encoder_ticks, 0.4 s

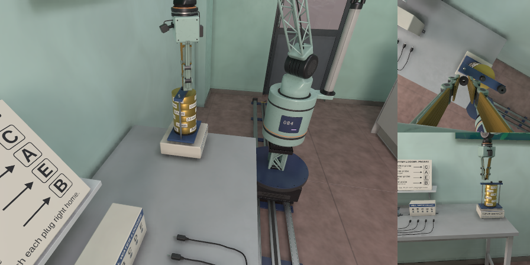R joints 42 29 81 0 70 -153, 636 -539 354, 0 1 -100, -93 -36 0, 27. Torso joints 35. Base. Camera 1485 -329 701, -82 -16 -55, -19 98 0
2523,2382,2975,2050,2839,307,27,35,0,0,2048

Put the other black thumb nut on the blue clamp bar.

2533,2412,2932,2049,2848,121,12,35,0,0,2048
